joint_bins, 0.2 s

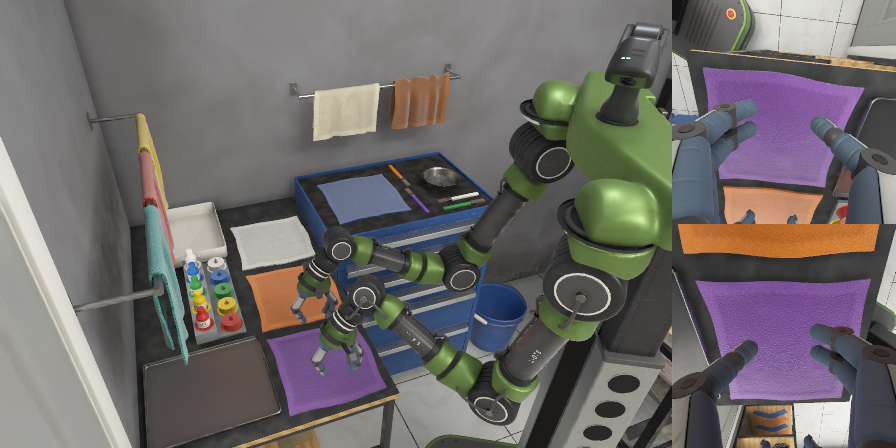R joints -16 18 97 11 -76 164, 602 -48 116, 0 0 -100, -84 -54 0, 50, tips 0 -34 146, 12 33 147, -12 33 147. L joints -21 6 113 -30 -91 -137, 512 113 116, 0 -1 -100, 86 50 0, 51, tips 0 35 146, 12 -33 147, -12 -34 147. Torso joints 713. Base. Camera 386 894 1104, 14 -81 -58, -99 -17 0

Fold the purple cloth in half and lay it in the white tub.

129 125 120 129 138 125 102 128 128 128 128 128 128 128 128 128 127 125 120 128 137 134 103 128 128 128 128 128 128 128 128 128 128 128 128 128
